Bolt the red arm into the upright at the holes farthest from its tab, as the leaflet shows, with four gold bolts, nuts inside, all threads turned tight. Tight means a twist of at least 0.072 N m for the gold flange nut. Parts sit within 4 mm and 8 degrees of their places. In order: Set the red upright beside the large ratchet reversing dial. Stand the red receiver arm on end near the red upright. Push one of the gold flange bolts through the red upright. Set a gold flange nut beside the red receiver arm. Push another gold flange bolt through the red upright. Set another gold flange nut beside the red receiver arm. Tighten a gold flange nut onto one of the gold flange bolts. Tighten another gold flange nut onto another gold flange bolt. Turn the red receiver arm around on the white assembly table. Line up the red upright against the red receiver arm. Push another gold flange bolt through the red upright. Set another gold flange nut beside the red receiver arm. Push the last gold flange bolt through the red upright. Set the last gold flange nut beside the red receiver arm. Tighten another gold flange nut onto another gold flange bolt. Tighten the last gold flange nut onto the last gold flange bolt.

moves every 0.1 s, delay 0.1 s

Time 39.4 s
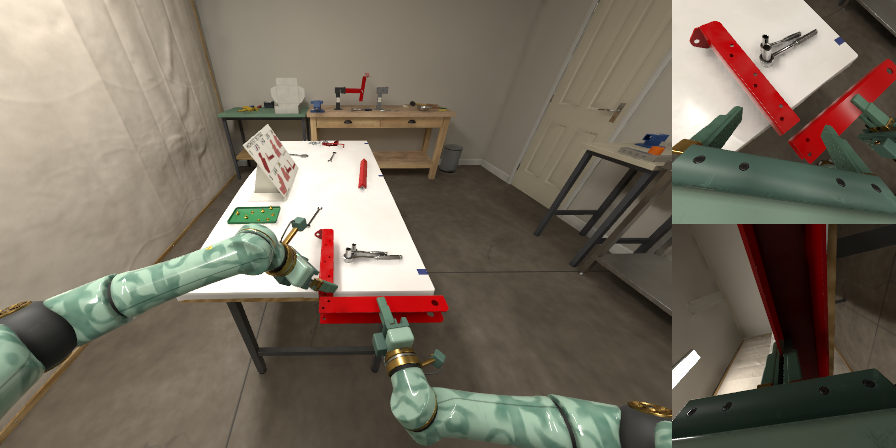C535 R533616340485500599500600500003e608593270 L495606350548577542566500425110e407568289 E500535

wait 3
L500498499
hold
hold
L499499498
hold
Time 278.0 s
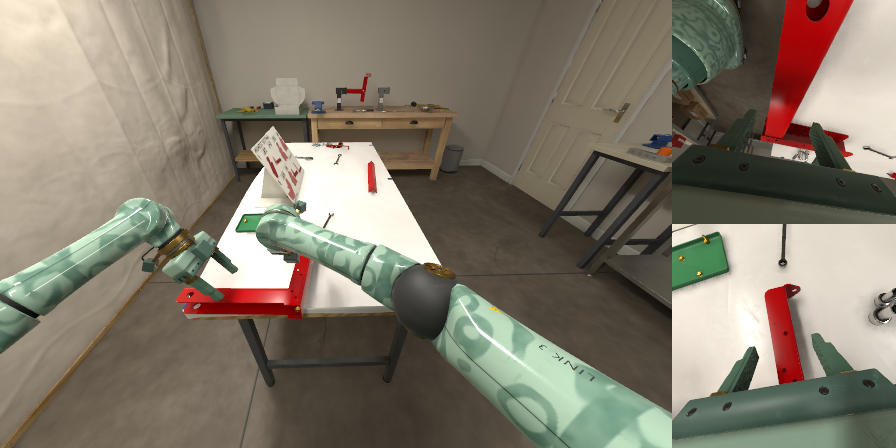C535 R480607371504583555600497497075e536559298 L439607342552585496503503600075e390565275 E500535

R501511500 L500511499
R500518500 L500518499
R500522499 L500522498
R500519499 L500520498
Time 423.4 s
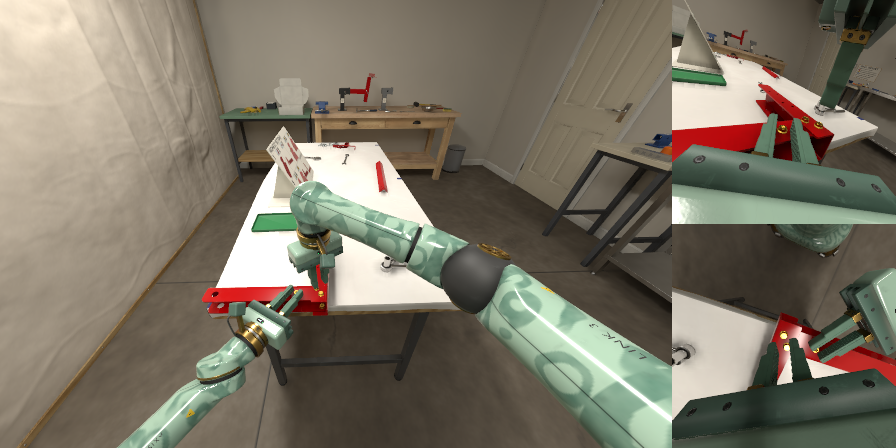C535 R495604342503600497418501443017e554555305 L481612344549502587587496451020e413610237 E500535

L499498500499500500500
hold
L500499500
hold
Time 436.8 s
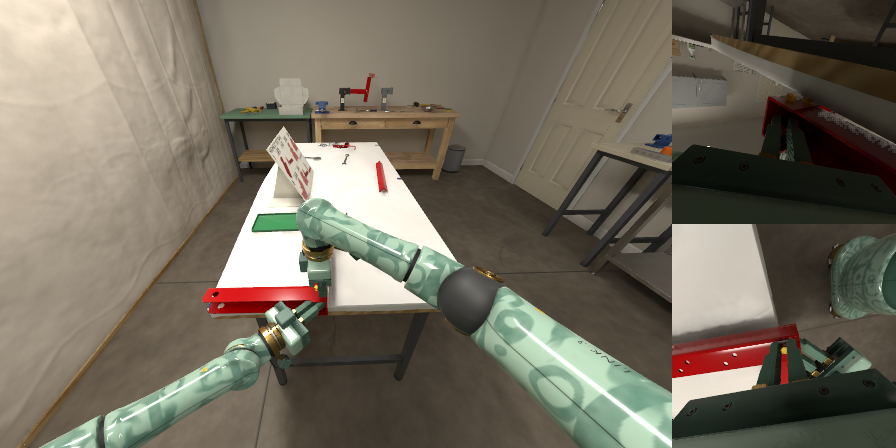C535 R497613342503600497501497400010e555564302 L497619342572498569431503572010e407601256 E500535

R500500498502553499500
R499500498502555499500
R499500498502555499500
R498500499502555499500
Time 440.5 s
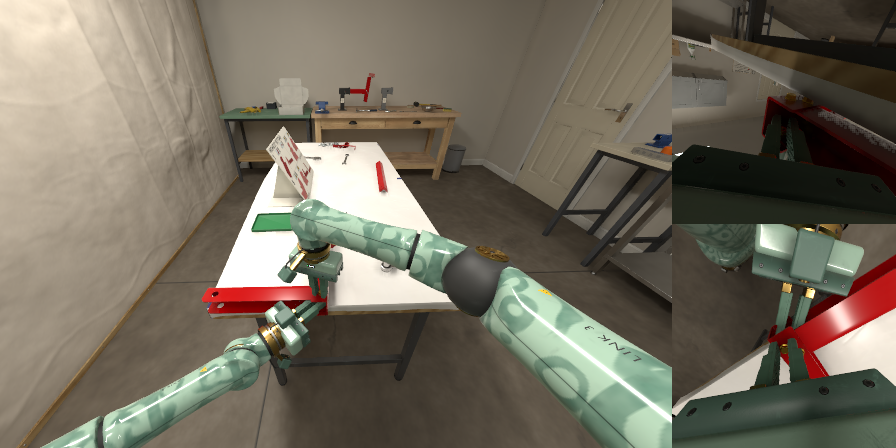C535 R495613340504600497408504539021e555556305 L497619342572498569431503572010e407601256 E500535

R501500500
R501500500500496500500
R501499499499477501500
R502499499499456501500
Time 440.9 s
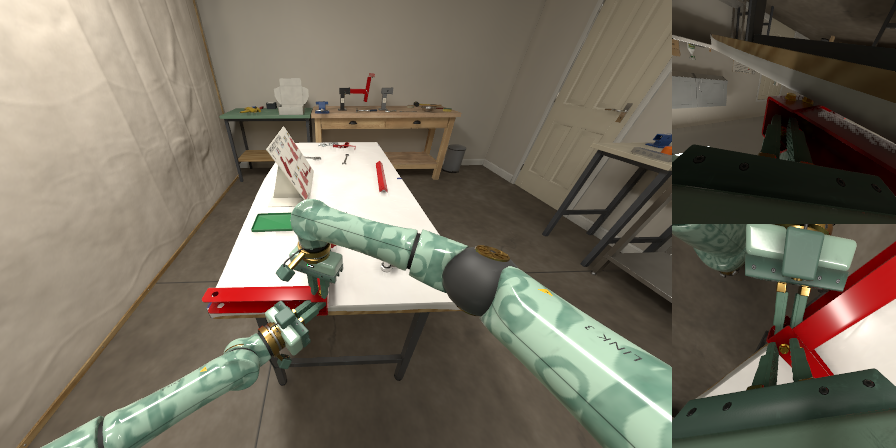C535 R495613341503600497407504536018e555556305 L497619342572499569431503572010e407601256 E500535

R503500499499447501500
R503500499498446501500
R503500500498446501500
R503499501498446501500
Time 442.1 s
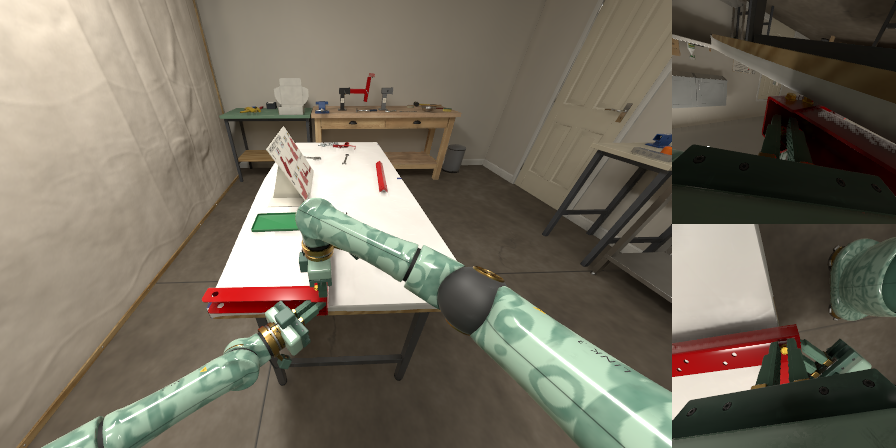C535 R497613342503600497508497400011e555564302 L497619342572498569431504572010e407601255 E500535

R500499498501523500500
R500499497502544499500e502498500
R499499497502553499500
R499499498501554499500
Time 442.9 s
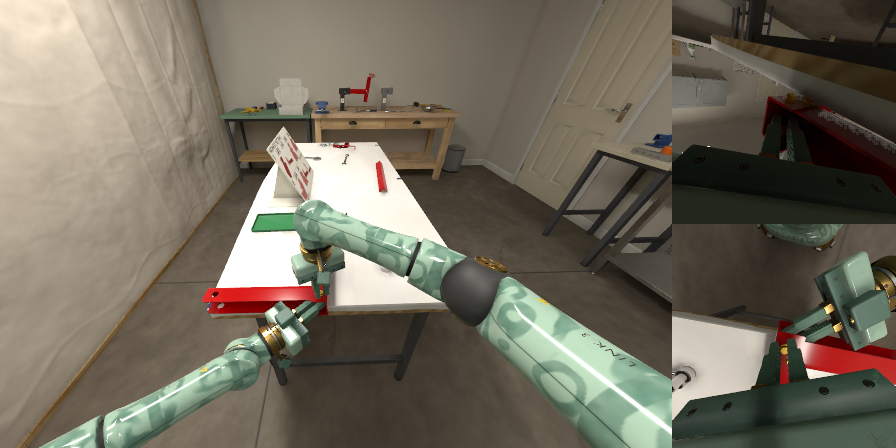C535 R496613341504600497406502465011e555560304 L497619342572498569431503572010e407601256 E500535

R497499500503554500500
R497499501502550500510
R498499501501532500506
hold
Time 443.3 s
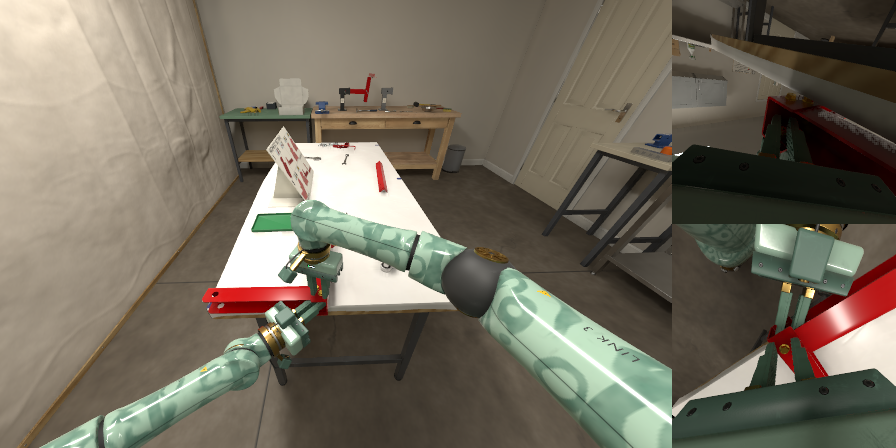C535 R495613341503600497408504539019e555557304 L497619342572498569431503572010e407601256 E500535

hold
R501500499500496501500
R502500499499477501500
R503499499499456501500
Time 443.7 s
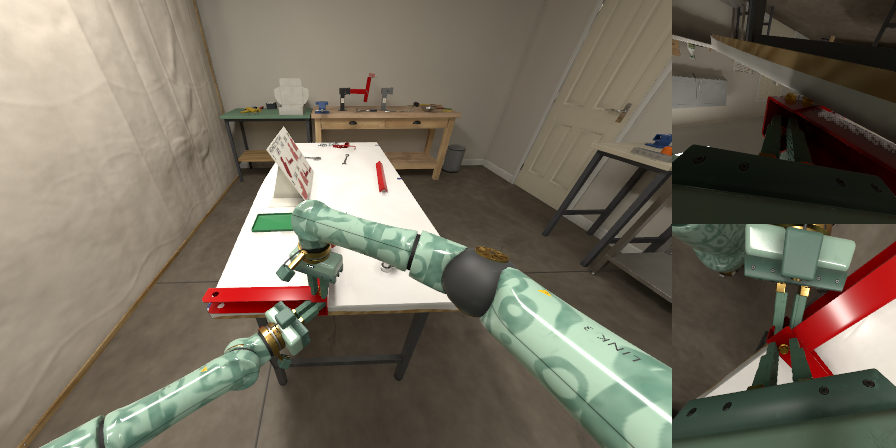C535 R495613341503600497407504536017e555557305 L497619342572498569431503572010e407601256 E500535

R503499499499447501500
R503500499498446501500
R503500500498446501500
R502499501499445501500
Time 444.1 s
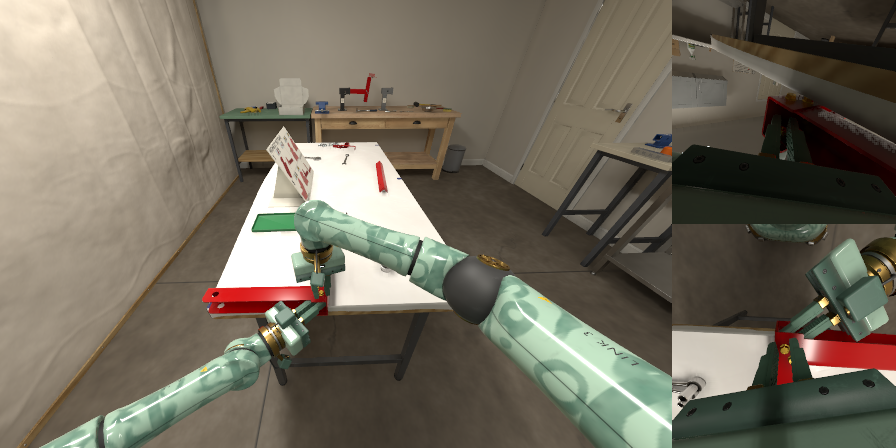C535 R496613341503600497409501459017e556560304 L497619342572498569431503572010e407601256 E500535

R502500501499445501500
R502500501498446501500
R501500502498446501500
R501499502499449501483
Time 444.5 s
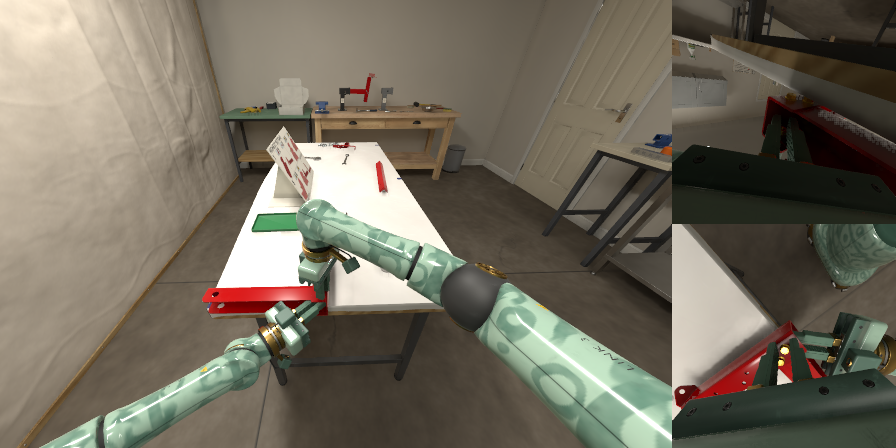C535 R497613342502600497470498405017e556563303 L497619342572498569431503572010e407601256 E500535

R500499500500469500500e497506498
R500500499500489500500
hold
hold
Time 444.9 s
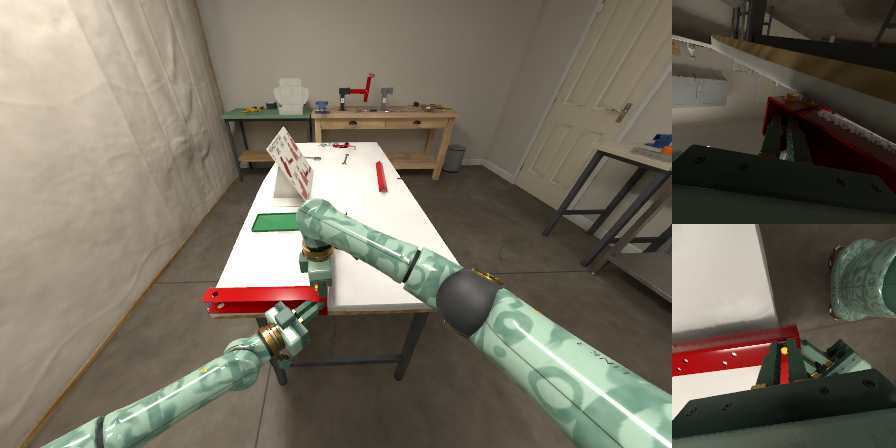C535 R497613342503600497509497400011e554565302 L497619342572498569431503572010e407601256 E500535

hold
R500499498501524499500
R500500497502547499500
R499500497502554499500
R499500498502554499500
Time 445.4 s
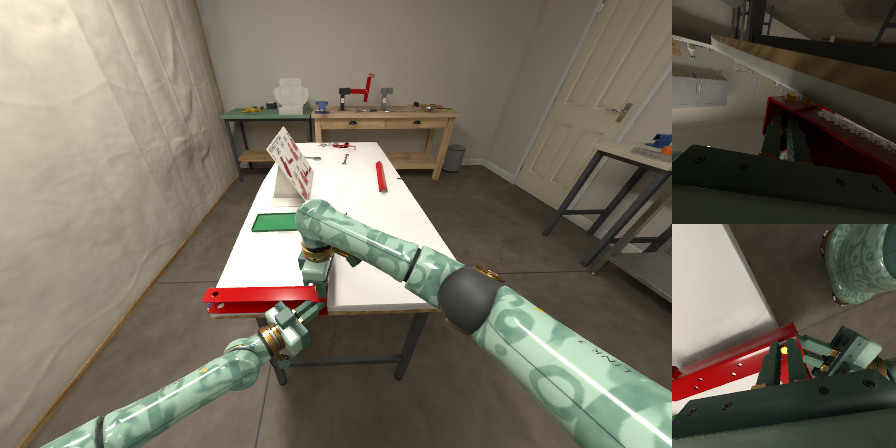C535 R497613341503600498473499404010e555564303 L497619342572498569431503572010e407601256 E500535

R498499498502555499500
R498499499502555500500
R498499499502554500500
R498500500502554499500
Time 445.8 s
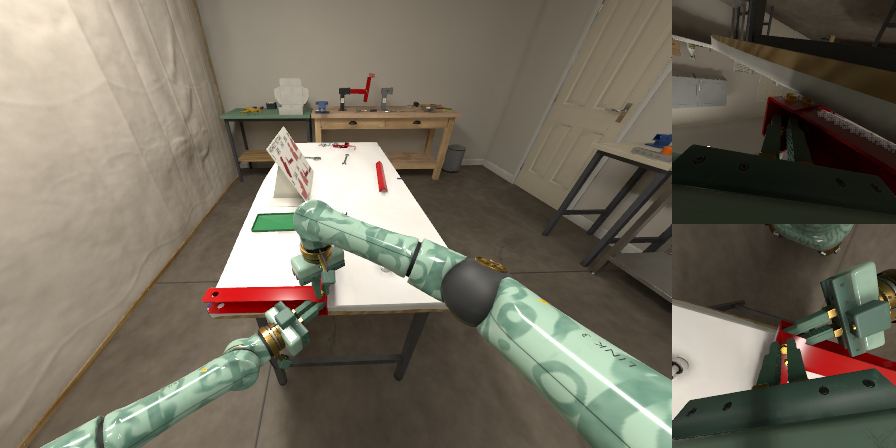C535 R496613341503600497410502455010e556560304 L497619342572498569431503572010e407601256 E500535

R497500500502555499500
R497500500503551499510
R498499500502530500507
R500499500501510501500
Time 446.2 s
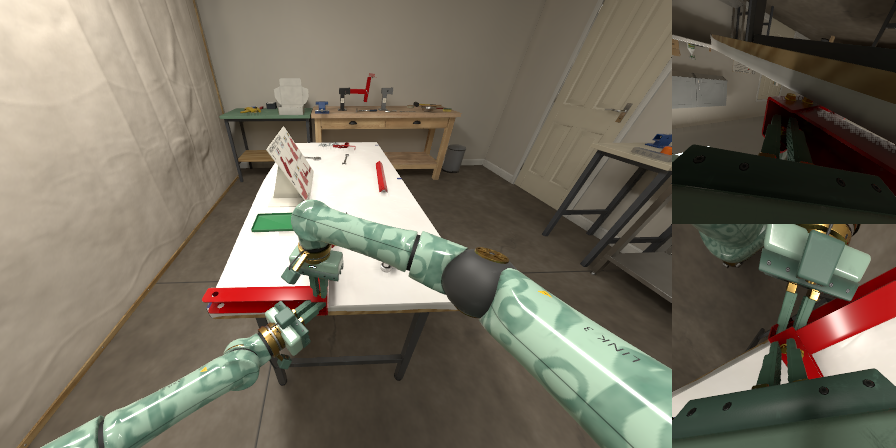C535 R495613340504600497406504535016e555556305 L497619342572498569431503572010e407601256 E500535

hold
R501500500500496500500
R501500499499476500500
R502499499499456501500
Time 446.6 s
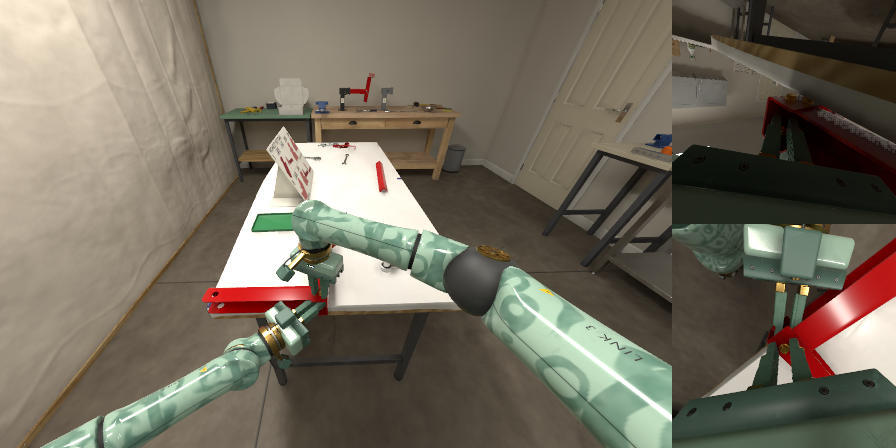C535 R495613341503600497409504541017e555556305 L497619342572499569431503572010e407601256 E500535

R503499499498447501500
R503499500498445501500
R502500500498445501500
R503500500499446501500e498511497
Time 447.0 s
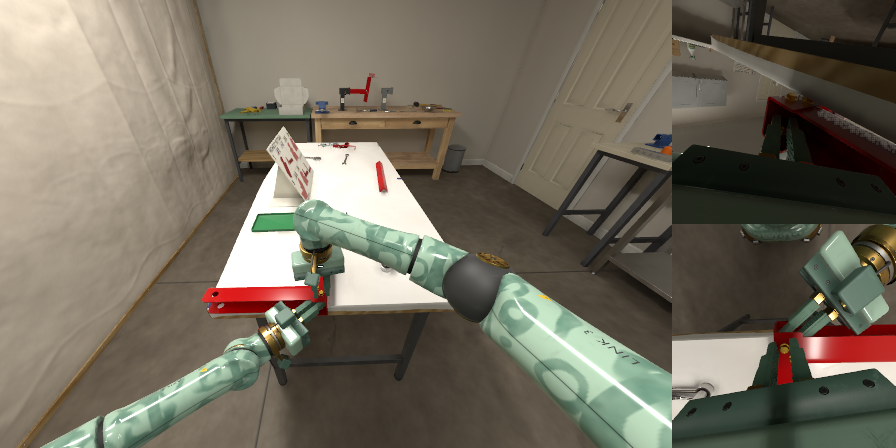C535 R496613341503600497405502468017e556559304 L497619342572499569431503572010e407601256 E500535

R502500501499446501500
R502500502498446501500
R501500502498445501500
R500499501499449501483
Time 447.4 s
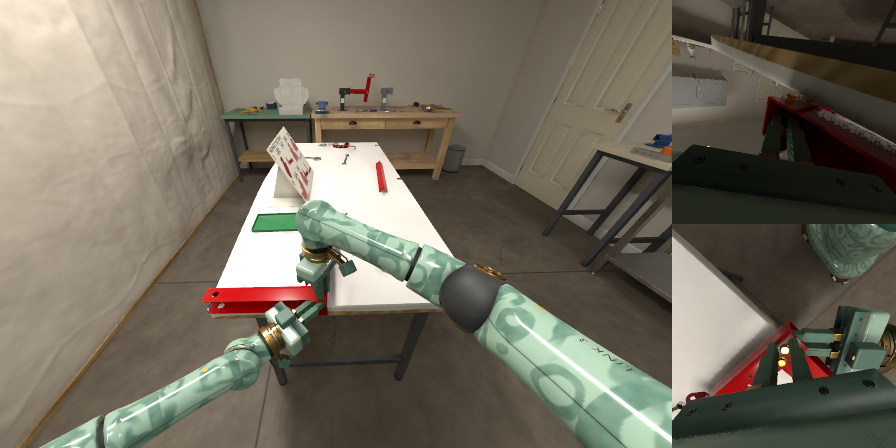C535 R497613342503600497460498408017e555564303 L497619342572499569431503572010e407601256 E500535

R500499500499469501500
R500499500500489500500
hold
R501500500500504500500
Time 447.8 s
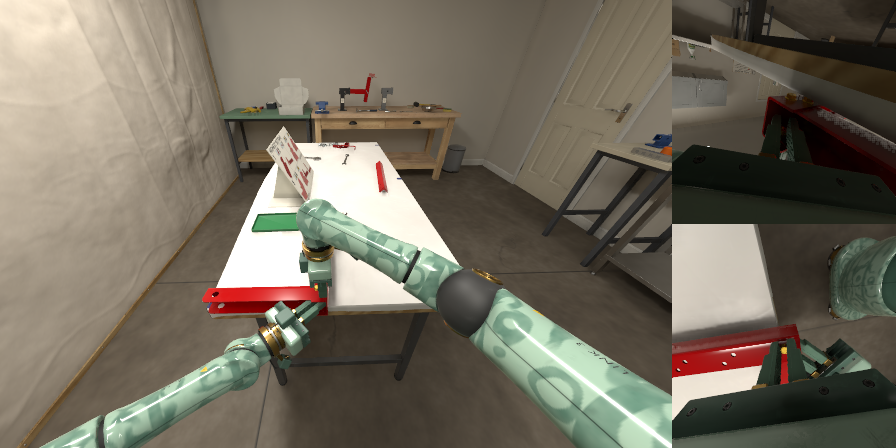C535 R497613342503600497509497400010e554565302 L497619342572498569431503572010e407601256 E500535

R501500499501524500500
R500500498502545499500
R499499497502553498500
R499499497502555499500
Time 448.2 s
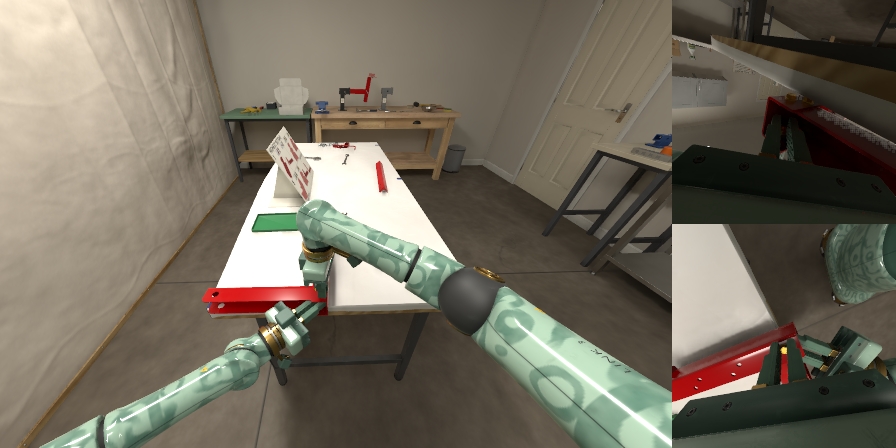C535 R497613342503600497474498404010e555564303 L497619342572499569431503572010e407601256 E500535

R498499498502555499500
R498500499502554499500
R498500499502554500500
R498499499503554500500
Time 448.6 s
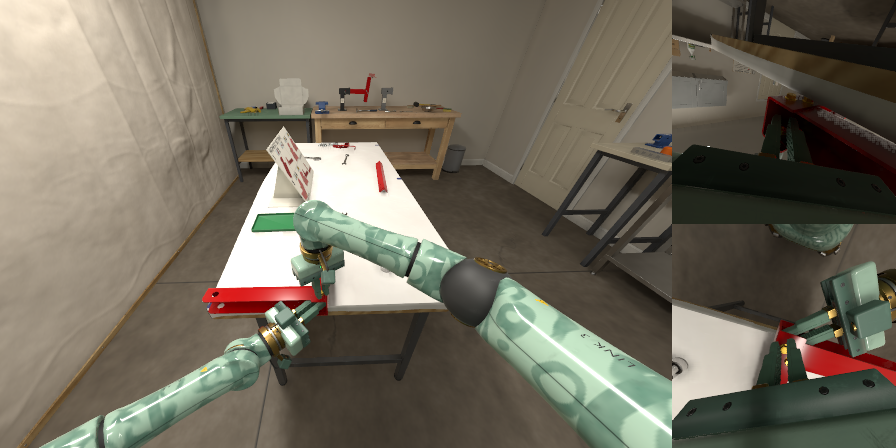C535 R496613341504600497411502455010e555560304 L497619342572498569431503572010e407601256 E500535

R498499500502555499500
R497499500502551499510
R498499500502531500507
R500499500501510500500
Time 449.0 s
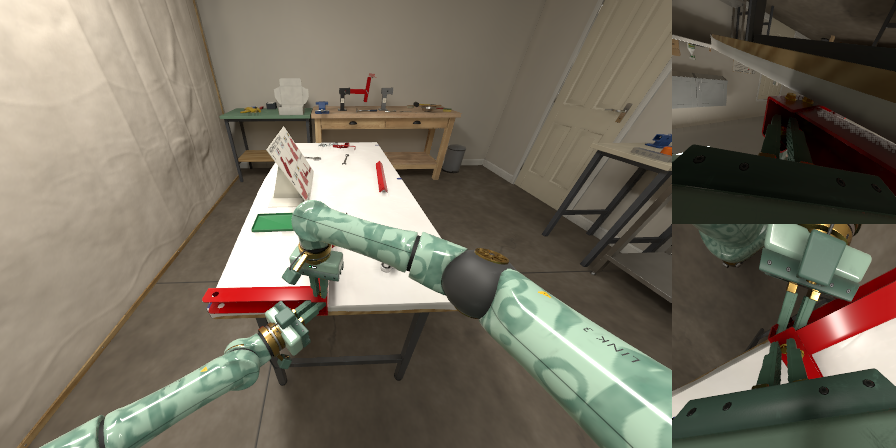C535 R495613341503600497406504535019e555557305 L497619342572498569431503572010e407601256 E500535

R501500500
R500500500500496500500
R501500499499477501500
R503499498499456501500
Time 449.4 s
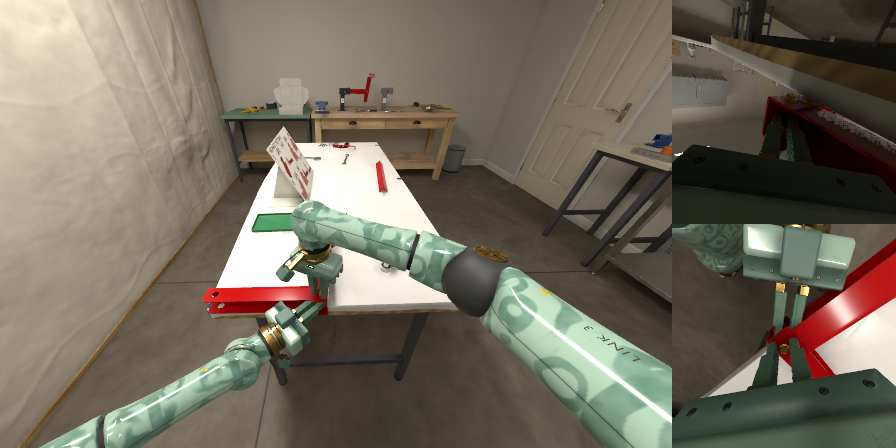C535 R495613341503600497409504541017e555557305 L497619342572498569431503572010e407601256 E500535

R503499499499447501500
R503499500498446501500e499511497
R503500500498445501500
R502500501498446501500
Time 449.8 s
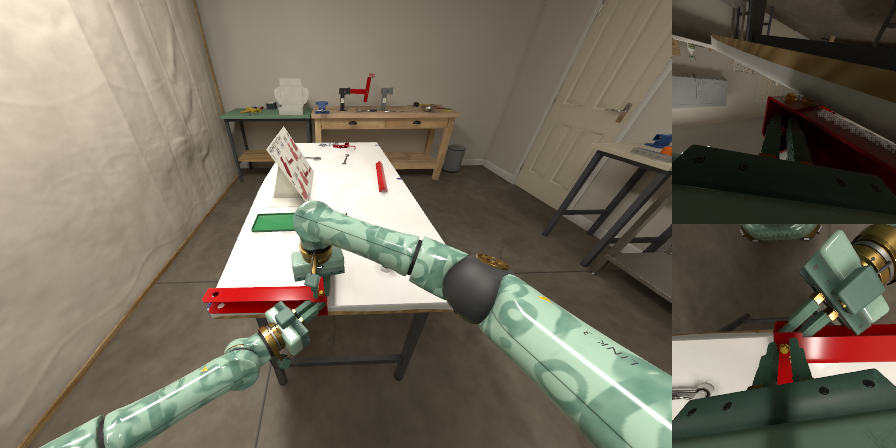C535 R496613341503600497405502468017e556560304 L497619342572498569431503572010e407601256 E500535

R502500502498446501500
R502500501498445501500
R501500501499445501500
R500499502499449501483
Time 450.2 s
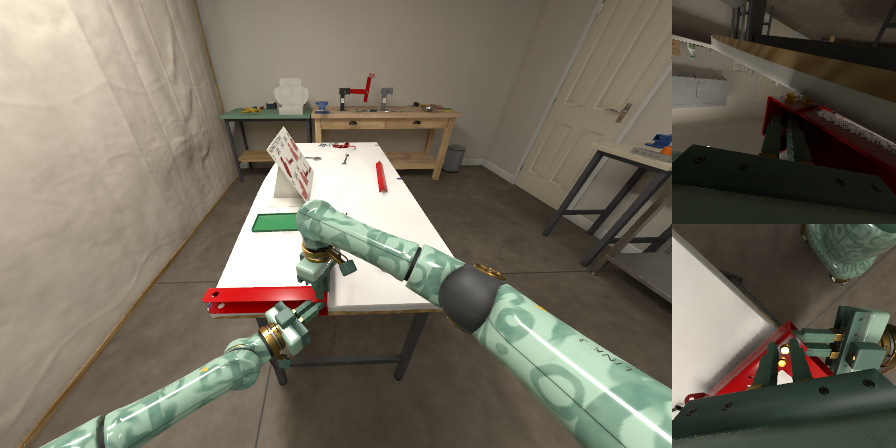C535 R497613341503600497460498408017e555564303 L497619342572498569431503572010e407601256 E500535

R500499501499469501500
R501500500500490500500
hold
hold
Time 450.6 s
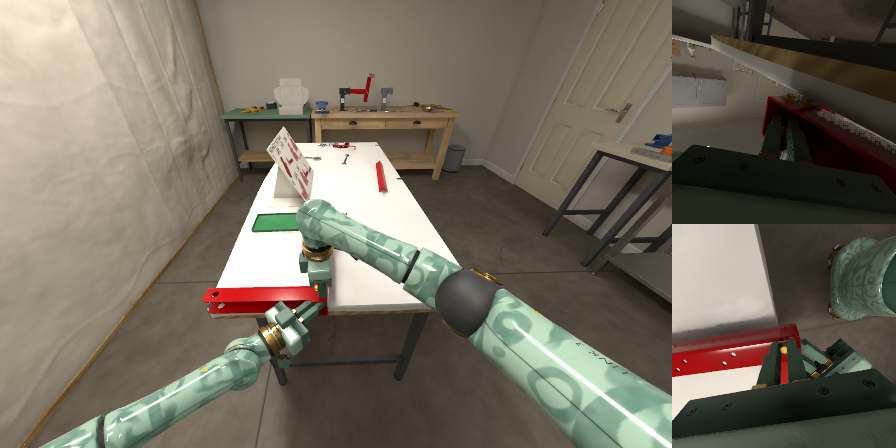C535 R497613342503600497508497400010e554565302 L498619342572499569431504572010e407601256 E500535

hold
R501500499501523499500
R501500497502547499500
R500499497502554499500
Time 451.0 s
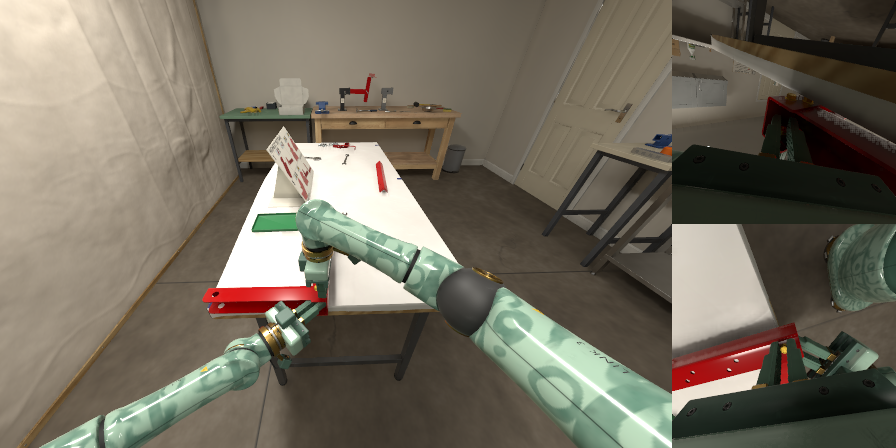C535 R497613342503600497484498401010e554564302 L498619342572499569431503572010e407601256 E500535

R499499497502555499500
R499499498502555499500
R498499498502554499500
R498500499502555499500
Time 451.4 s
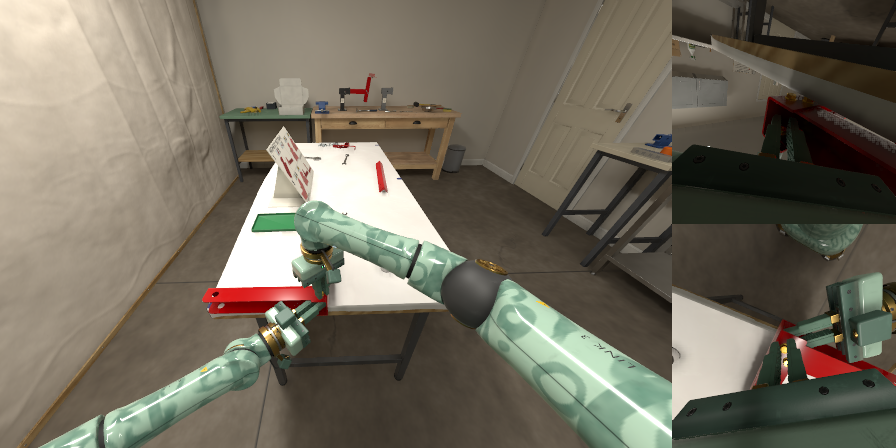C535 R496613341503600497416501446010e556562303 L497619342572498569431503572010e407601256 E500535

R498500499502554499500
R498499500502554499500
R498499500502551500510
R498499500502532500507
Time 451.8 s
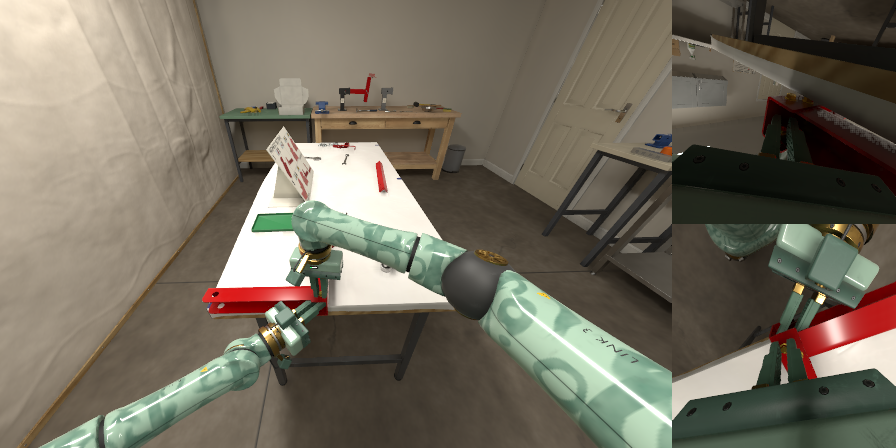C535 R495614341503600497403504526010e555558304 L497619342572498569431503572010e407601256 E500535

hold
hold
R501500499500496500500
R502500499499477501500
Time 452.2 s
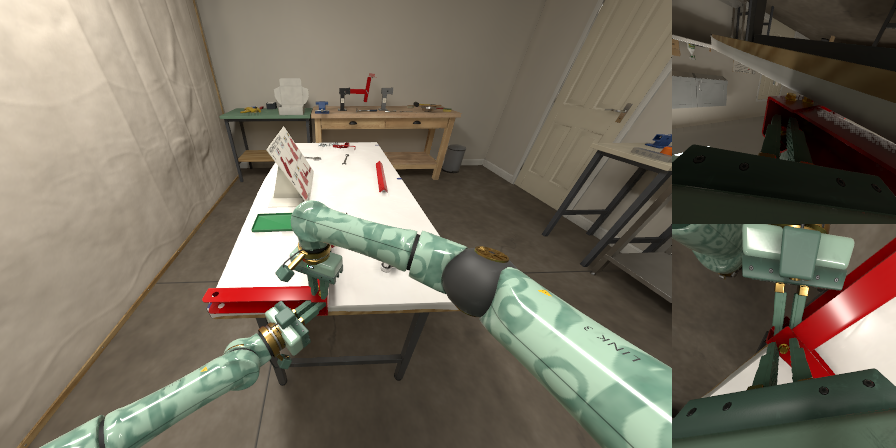C535 R495613341503600497409504542017e555557305 L497619342572498569431503572010e407601256 E500535

R502499499499456501500
R503499499499447501500e500511498
R503500500498446501500
R503500500498446501500
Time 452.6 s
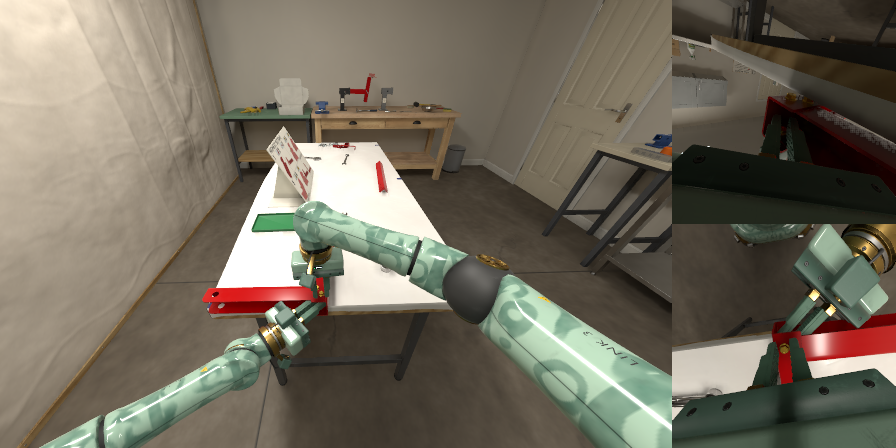C535 R496613341503600497402502478017e556560304 L497619342572498569431503572010e407601256 E500535

R502500501498445501500
R502499501498445501500
R502500501499446501500
R501500502499446501500
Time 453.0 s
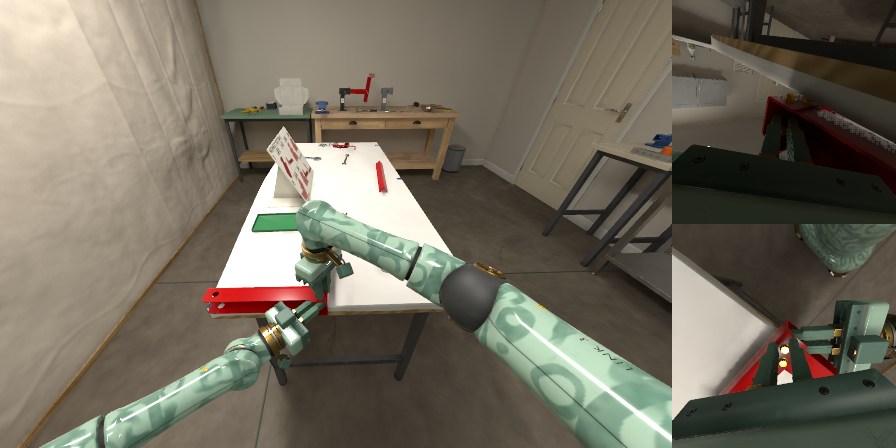C535 R497613341503600497451499413017e555563303 L497619342572498569431503572010e407601256 E500535

R500499502498450501483
R500500500499469500500
R500500500500489500500
hold
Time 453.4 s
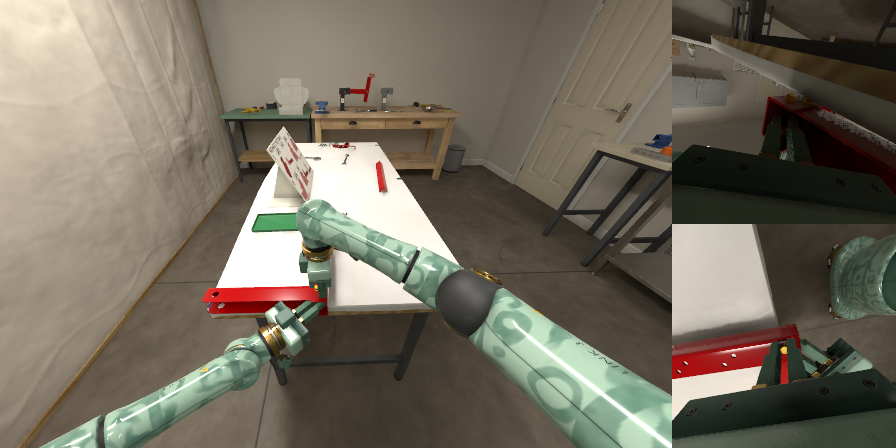C535 R497613342503600497508497400010e554565302 L497619342572498569431503572010e407601256 E500535

R501500499501504500500
R500500498502524499500
R500500498502544499500
R500499498502553499500
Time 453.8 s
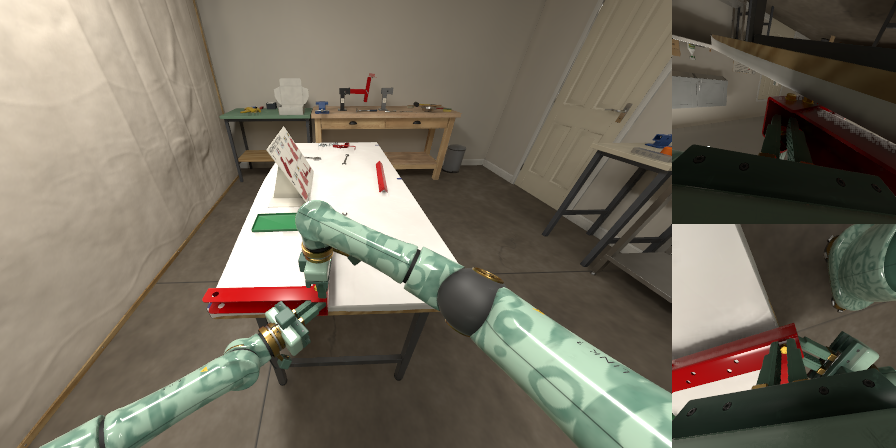C535 R497614342503600498484498401010e555564302 L497619342572498569431503572010e407601256 E500535

R499499498502555499500
R498500498502555499500
R498500498502554500500
R498499499502554500500
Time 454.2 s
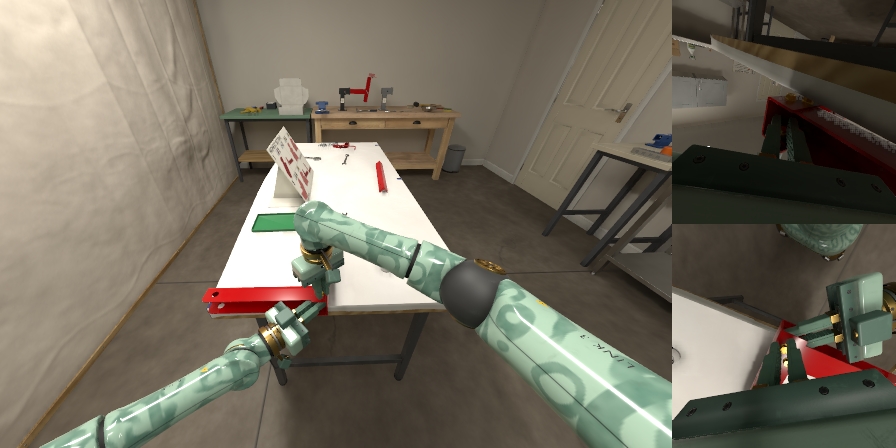C535 R496614341503600497416501446010e555561303 L497619342572498569431503572010e407601256 E500535

R498499499502554499500
R497500500502555499500e499496501
R497500500502551499510
R498499500502531500507
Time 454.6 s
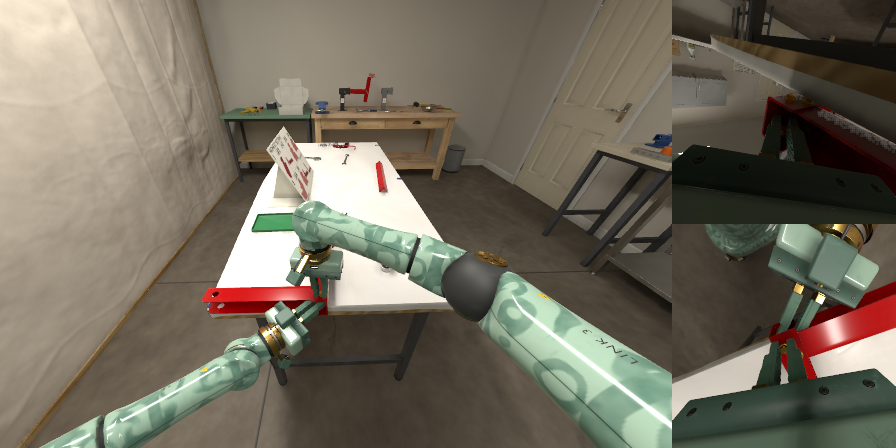C535 R495613341503600497404504526011e555558304 L497619342572498569431503572010e407601256 E500535

R499499500501510500500
hold
R501499500500496500500
R502499499500477501500
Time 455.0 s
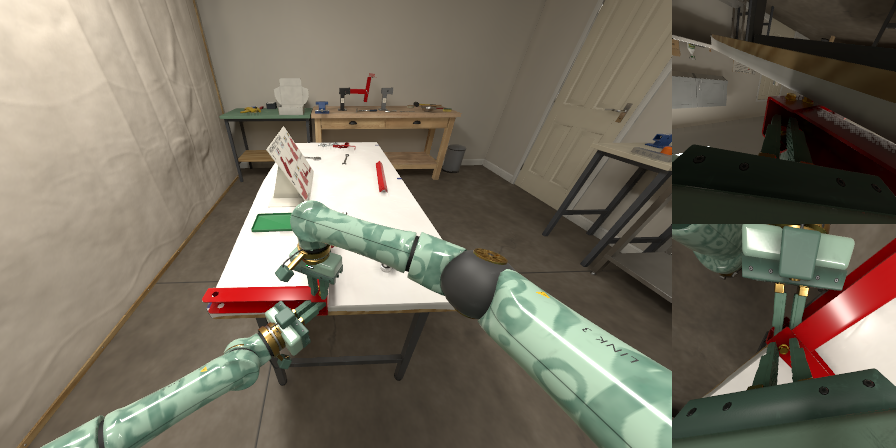C535 R495613341503600497409504542017e555557304 L497619342572499569431503572010e407601256 E500535

R502500498499456501500
R503500499498447501500
R503500500498446501500
R503499501498446501500
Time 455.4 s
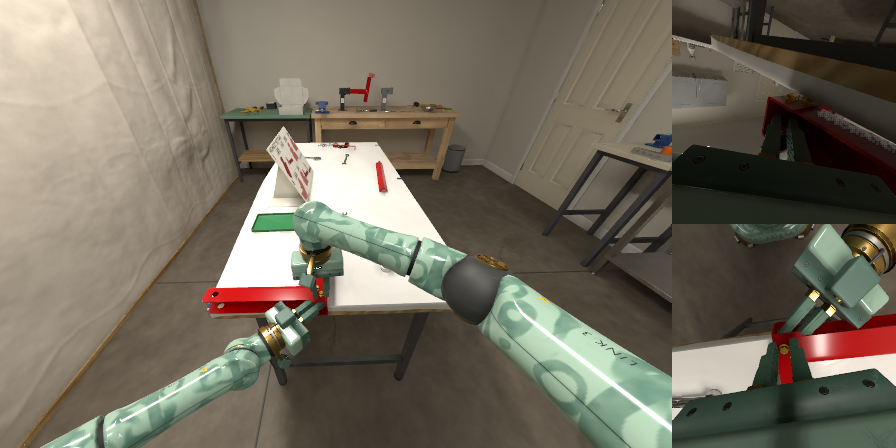C535 R496613341503600497402502478017e556560304 L497619342572498569431503572010e407601256 E500535

R503500501498445501500
R502500501498445501500
R501500501498446501500
R501499501499446501500
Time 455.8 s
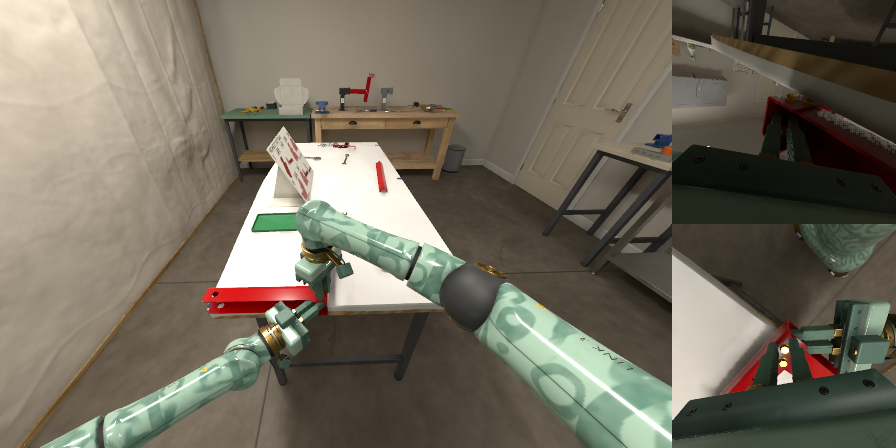C535 R497613341503600497451499413017e555563303 L497619342572498569431503572010e407601256 E500535

R501499501499449501483
R501500501499469501500
R500500500500490500500
hold
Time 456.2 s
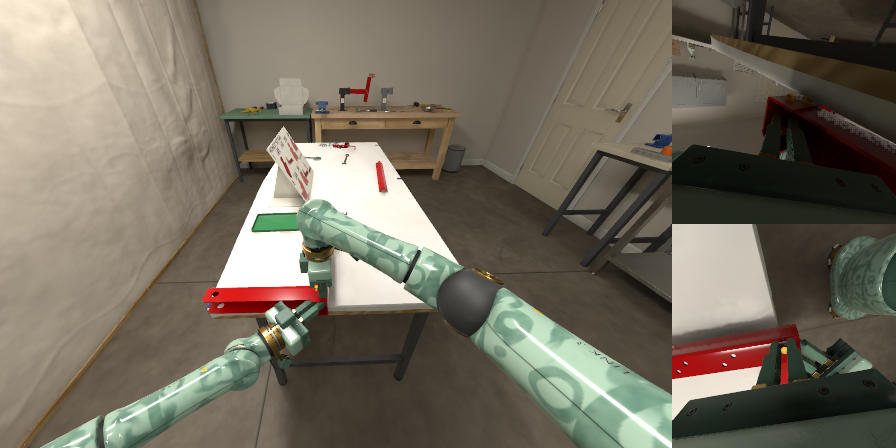C535 R497613342502600497508497400010e555565302 L497619342572498569431503572010e407601256 E500535

hold
R500500500500500500500
hold
hold
R500500499501523500500
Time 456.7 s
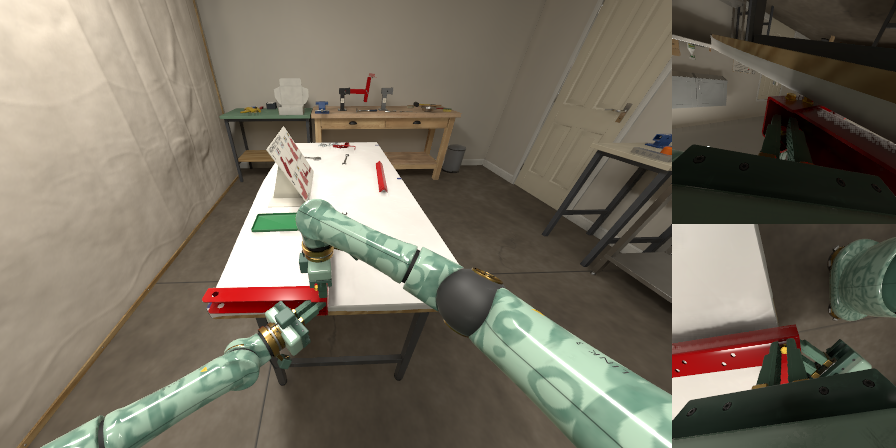C535 R497613342503600497508497400010e554564302 L497619342572498569431503572010e407601256 E500535

R500500498502547499500
R500500498502554499500
R499500498502555499500
R498500498502555499500
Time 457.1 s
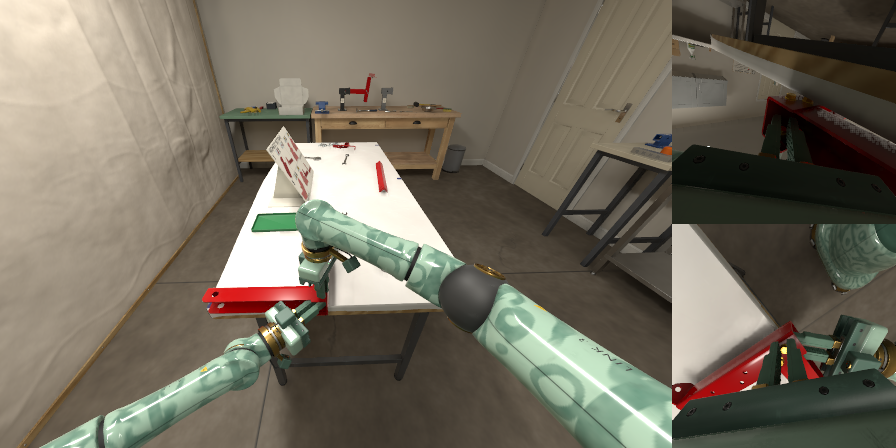C535 R497613341503600497454499411010e555563303 L497619342572498569431503572010e407601256 E500535

R498500498502555499500e501497501
R498500498503554499500
R497500499503554499500
R497500500502554499500
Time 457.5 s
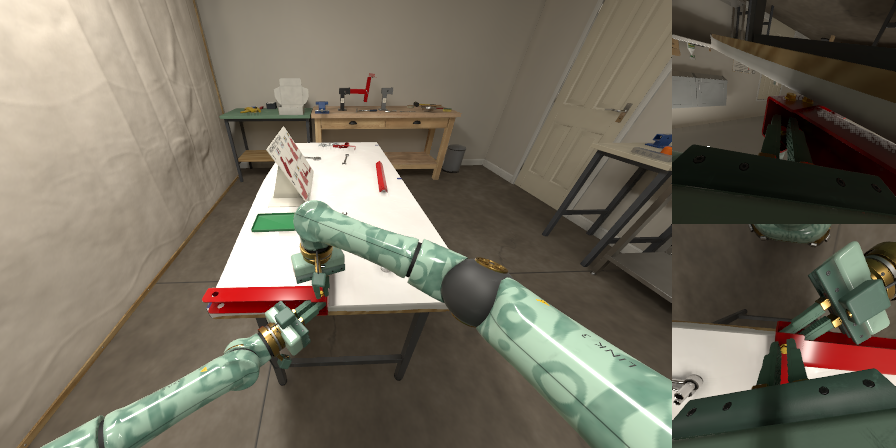C535 R496613340503600497403503475010e556560304 L497619342572498569431503572010e407601256 E500535

R498500500502551500510
R498500500502531500507
R499499500501510500500
hold
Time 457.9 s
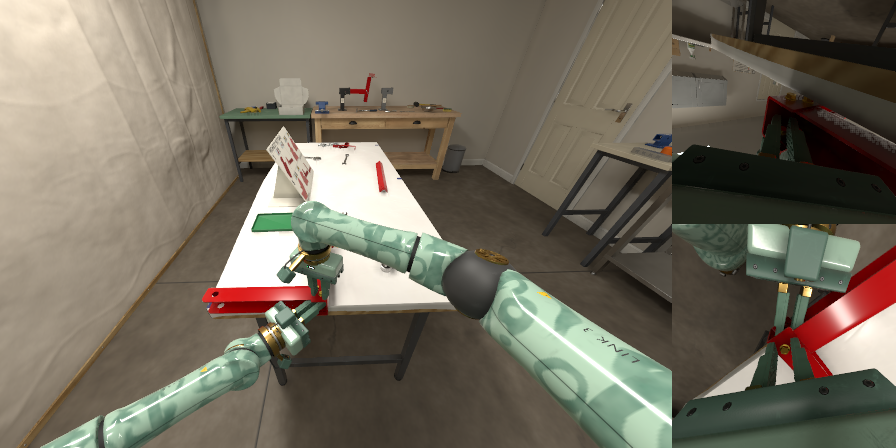C535 R495614340503600497409504542017e555557304 L497619342572498569431503572010e407601256 E500535

R501499500500496501500
R502500500499477501500
R503500499498456501500
R502499499498447501500
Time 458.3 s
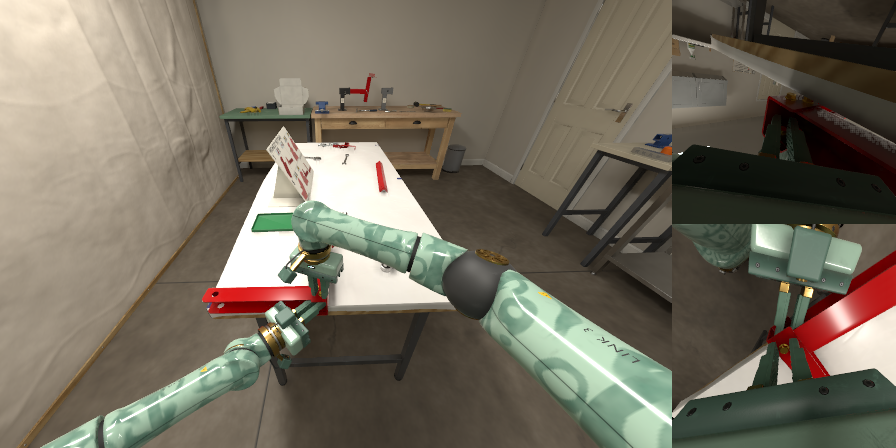C535 R495613341503600497404503529017e555558304 L497619342572498569431503572010e407601256 E500535

R503500499499446501500
R503500500498446501500
R503500501498445501500
R501499501498445501500
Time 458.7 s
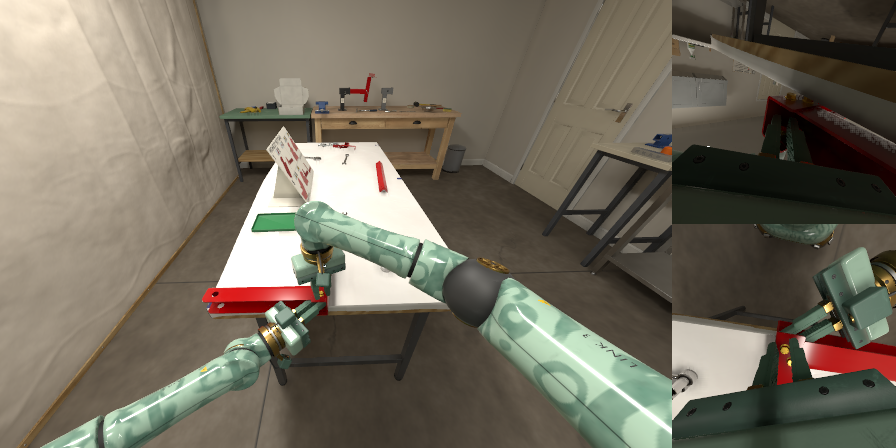C535 R496613341503600497414501449017e556561303 L497619342572498569431503572010e407601256 E500535

R501499501499446501500
R501500502499446501500
R501500502498449501483
R501500500499469500500
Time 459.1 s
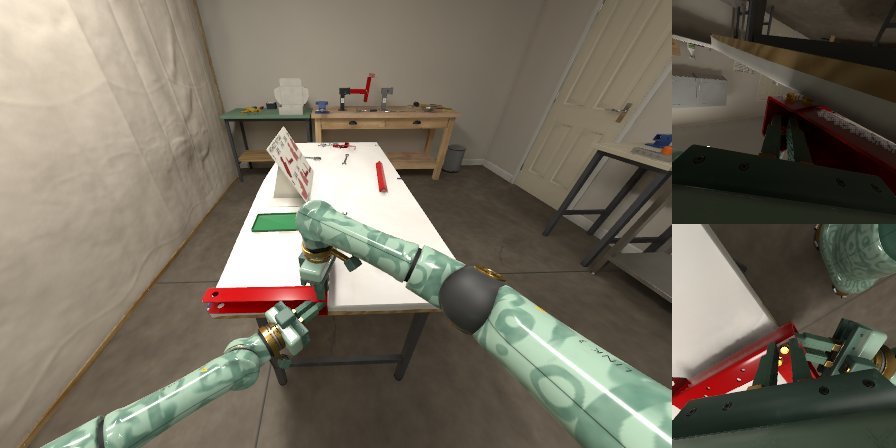C535 R497613342503600497480498402017e555564302 L497619342572498569431503572010e407601256 E500535

R500499500500490500500
hold
R501500500501504500500
R500499499502523499500
